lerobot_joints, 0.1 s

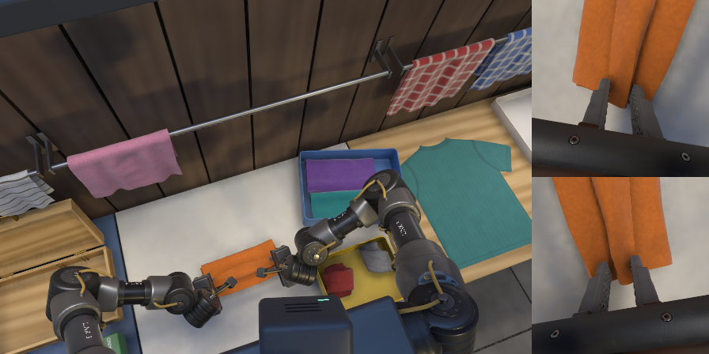R joints 55 21 -119 108 -30 -61 54, 357 -89 38, 37 19 -91, 92 7 38, 24. L joints 55 23 -120 111 -32 -65 65, 348 117 39, 39 -13 -91, -92 -7 -38, 24. Torso joints 881. Camera 109 27 1284, 39 -13 -91, -31 -95 0
{"right_j1.pos": 55.4, "right_j2.pos": 21.4, "right_j3.pos": -119.2, "right_j4.pos": 108.4, "right_j5.pos": -29.9, "right_j6.pos": -60.8, "right_j7.pos": 54.3, "right_grip.pos": 22, "left_j1.pos": 55.2, "left_j2.pos": 23.2, "left_j3.pos": -120.4, "left_j4.pos": 110.9, "left_j5.pos": -32.3, "left_j6.pos": -65.1, "left_j7.pos": 64.5, "left_grip.pos": 22, "t1.pos": 881.5}

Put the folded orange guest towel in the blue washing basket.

{"right_j1.pos": 54.6, "right_j2.pos": 20.7, "right_j3.pos": -112.1, "right_j4.pos": 106.6, "right_j5.pos": -46.0, "right_j6.pos": -53.9, "right_j7.pos": 63.9, "right_grip.pos": 28, "left_j1.pos": 53.4, "left_j2.pos": 23.5, "left_j3.pos": -111.7, "left_j4.pos": 109.2, "left_j5.pos": -48.5, "left_j6.pos": -57.2, "left_j7.pos": 72.9, "left_grip.pos": 29, "t1.pos": 881.5}
